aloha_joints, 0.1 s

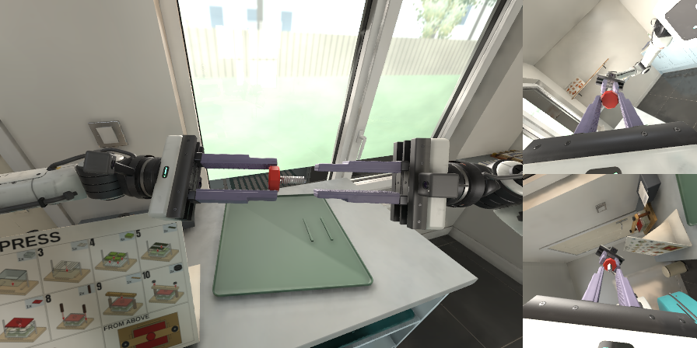R joints 41 56 -24 114 -37 56 64, 401 -85 376, 1 100 1, -48 1 -88, 28. L joints 104 59 -103 117 12 33 -136, 401 -2 376, -1 -100 0, -77 0 -63, 41. Torso joints 393. Base. Camera 160 3 526, 86 3 -51, 3 -100 0
[1.810, 1.030, -1.790, 2.043, 0.207, 0.583, -2.379, 0.32, 0.712, 0.979, -0.414, 1.995, -0.653, 0.985, 1.118, 0.22, 0.393, 0.000, 0.000, 0.000]

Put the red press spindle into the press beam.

[1.856, 1.045, -1.827, 2.034, 0.183, 0.611, -2.309, 0.23, 0.740, 1.006, -0.422, 1.990, -0.660, 1.013, 1.140, 0.47, 0.393, 0.000, 0.000, 0.000]
